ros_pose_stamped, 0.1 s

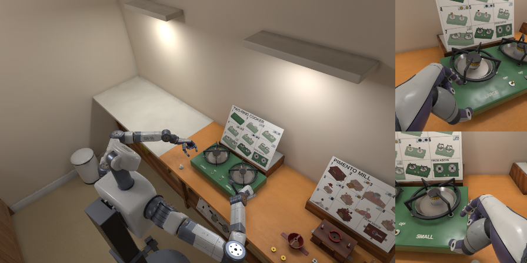R 546 -324 989, 26 57 -78, 92 -40 2, 35, tips 15 12 125, 15 81 125, 6 44 74, -10 41 66, -21 39 59. L 619 123 1000, -13 -58 -80, -97 23 -2, 34, tips 14 -13 124, 15 -81 125, 6 -43 74, -10 -40 66, -21 -39 59. Base. Camera -265 -845 2323, 53 53 -66, 63 -77 -11
right_pose: {position: {x: 0.5464, y: -0.3242, z: 0.9890}, orientation: {x: -0.788, y: -0.518, z: -0.283, w: 0.176}}
right_gripper: {position: 0.0351}
right_thumb: {thumb_x: 0.0147, thumb_y: 0.0121, thumb_z: 0.1246}
right_index: {index_x: 0.0153, index_y: 0.0808, index_z: 0.1250}
right_middle: {middle_x: 0.0063, middle_y: 0.0437, middle_z: 0.0742}
right_ring: {ring_x: -0.0097, ring_y: 0.0405, ring_z: 0.0664}
right_little: {little_x: -0.0213, little_y: 0.0389, little_z: 0.0594}
left_pose: {position: {x: 0.6187, y: 0.1225, z: 0.9999}, orientation: {x: 0.585, y: -0.747, z: 0.201, w: 0.242}}
left_gripper: {position: 0.0343}
left_thumb: {thumb_x: 0.0143, thumb_y: -0.0129, thumb_z: 0.1239}
left_index: {index_x: 0.0153, index_y: -0.0809, index_z: 0.1252}
left_middle: {middle_x: 0.0064, middle_y: -0.0435, middle_z: 0.0739}
left_ring: {ring_x: -0.0097, ring_y: -0.0403, ring_z: 0.0656}
left_little: {little_x: -0.0214, little_y: -0.0391, little_z: 0.0593}
base: {forward: 0.0000, left: 0.0000, turn_left: 0.000}

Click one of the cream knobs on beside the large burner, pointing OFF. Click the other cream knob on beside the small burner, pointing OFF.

right_pose: {position: {x: 0.5256, y: -0.3347, z: 0.9829}, orientation: {x: -0.762, y: -0.559, z: -0.268, w: 0.190}}
right_gripper: {position: 0.0355}
right_thumb: {thumb_x: 0.0149, thumb_y: 0.0119, thumb_z: 0.1246}
right_middle: {middle_x: 0.0064, middle_y: 0.0437, middle_z: 0.0743}
right_little: {little_x: -0.0214, little_y: 0.0389, little_z: 0.0595}
left_pose: {position: {x: 0.6029, y: 0.1389, z: 0.9889}, orientation: {x: 0.519, y: -0.795, z: 0.177, w: 0.262}}
left_gripper: {position: 0.0344}
left_thumb: {thumb_x: 0.0145, thumb_y: -0.0130, thumb_z: 0.1239}
left_index: {index_x: 0.0150, index_y: -0.0800, index_z: 0.1256}
left_middle: {middle_x: 0.0065, middle_y: -0.0436, middle_z: 0.0737}
left_ring: {ring_x: -0.0098, ring_y: -0.0400, ring_z: 0.0661}
left_little: {little_x: -0.0207, little_y: -0.0396, little_z: 0.0594}
